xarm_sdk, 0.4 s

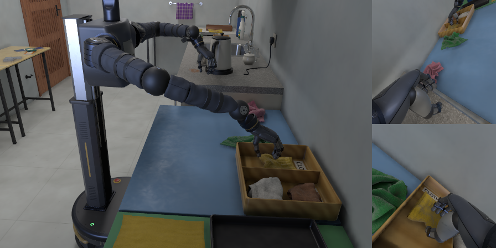R 739 -307 72, 10 1 -99, 99 9 10, 40, tips 15 21 124, 21 76 125, 4 76 125, -12 75 121, -27 77 109. L 448 301 213, -1 0 -100, -86 51 1, 36, tips 14 -21 124, 21 -72 125, 4 -72 125, -13 -73 122, -28 -75 109. Base. Camera 558 -1333 670, -11 89 -43, 99 14 2
right.set_servo_cartesian([738.8, -306.6, 72.2, 174.2, 0.1, 95.1])
right.set_gripper_position(358)
right.move_thumb(15.0, 20.5, 124.1)
right.move_index(20.9, 75.7, 125.3)
right.move_middle(4.1, 76.3, 125.2)
right.move_ring(-12.2, 75.2, 121.3)
right.move_little(-27.0, 77.1, 109.2)
left.set_servo_cartesian([447.7, 300.8, 212.5, 179.6, -0.3, -120.5])
left.set_gripper_position(321)
left.move_thumb(14.5, -21.1, 123.7)
left.move_index(21.0, -72.4, 125.0)
left.move_middle(3.8, -72.4, 125.1)
left.move_ring(-12.6, -72.6, 122.0)
left.move_little(-27.9, -74.9, 109.2)
base.move(0.0, 0.0, 0.0)

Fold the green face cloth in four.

right.set_servo_cartesian([733.1, -301.9, 116.3, 175.1, -0.3, 98.1])
right.set_gripper_position(357)
right.move_thumb(15.1, 19.4, 124.2)
right.move_index(20.9, 74.1, 125.2)
right.move_middle(4.2, 74.3, 125.2)
right.move_ring(-12.2, 75.6, 121.3)
right.move_little(-28.0, 77.1, 109.1)
left.set_servo_cartesian([447.8, 301.2, 212.4, 179.6, -0.2, -120.5])
left.set_gripper_position(323)
left.move_thumb(14.6, -20.9, 123.8)
left.move_index(20.9, -72.5, 125.0)
left.move_middle(3.8, -72.4, 125.0)
left.move_ring(-12.6, -72.7, 121.9)
left.move_little(-27.8, -75.4, 109.2)
